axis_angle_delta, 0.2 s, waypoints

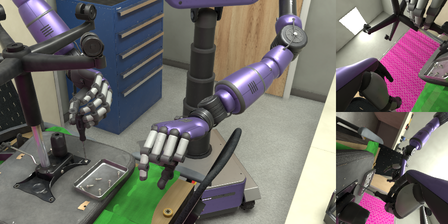R 535 -660 916, 86 -47 -21, 49 87 5, 26, tips 27 56 218, 36 108 220, 7 108 219, -21 102 213, -48 106 191. L 811 -475 846, 55 -51 -66, -27 64 -72, 45, tips 27 -33 218, 27 -132 220, 11 -76 130, -17 -71 116, -37 -68 104. Camera 1647 -705 1605, -81 26 -52, 29 96 2

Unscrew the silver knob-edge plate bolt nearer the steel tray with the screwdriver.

right position: 0.1 0.4 0.1; rotation: 0.04 -0.03 -1.00 11.2; gripper: 1.1; thumb: 0.3 2.8 -0.9; index: -0.1 -1.8 -0.6; middle: 0.0 -0.9 -0.4
left position: 0.0 0.0 0.0; thumb: 0.0 0.0 0.0; index: 0.0 0.1 0.0; middle: 0.0 0.0 0.0; ring: 0.0 -0.1 0.0; little: 0.0 -0.1 0.0
